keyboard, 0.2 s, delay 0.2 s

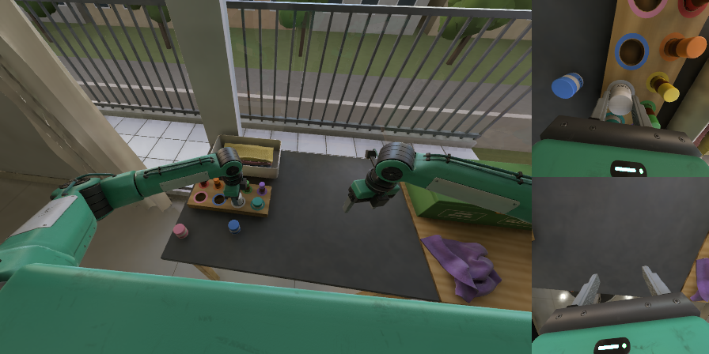R 295 541 302, 0 100 0, 99 0 15, 80. L -114 659 407, 0 100 -1, 8 1 100, 39. Base. Head 5 52. Camera 721, 0 79 61, 100 0 0

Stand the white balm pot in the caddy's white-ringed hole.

L> f4 x8
